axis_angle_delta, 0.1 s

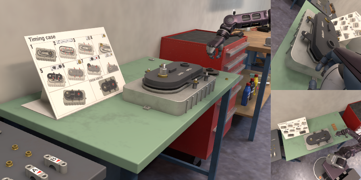R 306 -373 128, 0 1 -100, 58 82 0, 12, tips 14 22 90, 15 57 92, 6 37 62, -8 34 56, -18 33 50. Base. Camera 284 1150 455, 25 -91 -33, -96 -29 7

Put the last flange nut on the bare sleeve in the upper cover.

position: -0.2 -0.4 -0.3; rotation: 0.02 0.05 -1.00 0.5; gripper: 1.2; thumb: 0.0 0.0 0.0; index: 0.0 0.0 -0.1; middle: 0.0 0.0 0.0; ring: 0.0 0.0 -0.1; little: 0.1 -0.1 0.1
base: 0.0 0.0 0.0
